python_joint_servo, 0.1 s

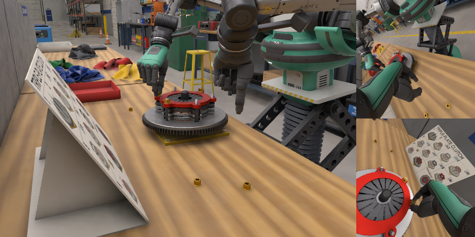R joints 123 39 -120 107 89 -37 25, 520 -44 120, 0 0 -100, 71 71 0, 1, tips 15 36 124, 16 59 125, 7 45 63, -10 42 56, -22 41 51. L joints 116 64 -110 87 135 -94 -99, 451 295 160, 0 0 -100, 51 86 0, 9, tips 15 -30 124, 15 -64 125, 6 -43 74, -10 -40 66, -21 -39 59. Torso joints 229. Base. Camera 796 820 342, -35 -88 -32, -93 37 -1
right.servo_j([2.139, 0.686, -2.098, 1.871, 1.555, -0.642, 0.436])
right.gripper.move(0.001)
right.move_thumb(0.015, 0.036, 0.124)
right.move_index(0.016, 0.059, 0.125)
right.move_middle(0.007, 0.045, 0.063)
right.move_ring(-0.010, 0.042, 0.056)
right.move_little(-0.022, 0.041, 0.051)
left.servo_j([2.032, 1.111, -1.912, 1.512, 2.354, -1.632, -1.724])
left.gripper.move(0.009)
left.move_thumb(0.015, -0.030, 0.124)
left.move_index(0.015, -0.064, 0.125)
left.move_middle(0.006, -0.043, 0.074)
left.move_ring(-0.010, -0.040, 0.066)
left.move_little(-0.021, -0.039, 0.059)
torso.move(0.229)
base.move(0.000, 0.000, 0.000)

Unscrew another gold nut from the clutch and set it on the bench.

right.servo_j([2.006, 0.719, -1.957, 1.758, 1.867, -0.704, -0.181])
right.gripper.move(0.000)
right.move_thumb(0.016, 0.051, 0.119)
right.move_index(0.018, 0.046, 0.121)
right.move_ring(-0.011, 0.043, 0.056)
right.move_little(-0.022, 0.042, 0.051)
left.servo_j([2.022, 1.084, -1.901, 1.505, 2.350, -1.669, -1.778])
left.move_middle(0.006, -0.043, 0.073)
